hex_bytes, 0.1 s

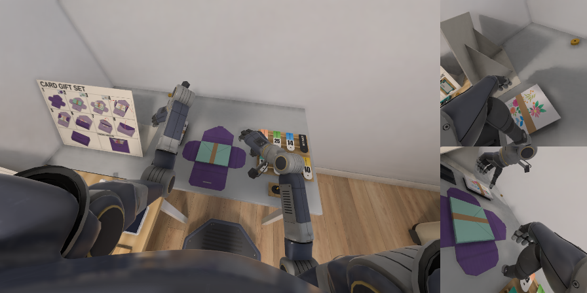R 117 569 366, -9 92 38, -53 -37 77, 60, tips 15 9 124, 21 84 125, 4 85 125, -12 86 121, -27 87 109. L -238 564 498, 1 99 11, 98 1 -18, 96, tips 15 18 120, 21 -112 121, 4 -112 122, -13 -113 118, -28 -110 98. Base. Head 10 57. Camera 644, 0 84 54, 100 0 0

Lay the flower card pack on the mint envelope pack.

8008008008008008005ED8008008008008008008008008008008008008008008007FA8048438017FF7EF000800800800800800800800800800800800800800800800800800800800800
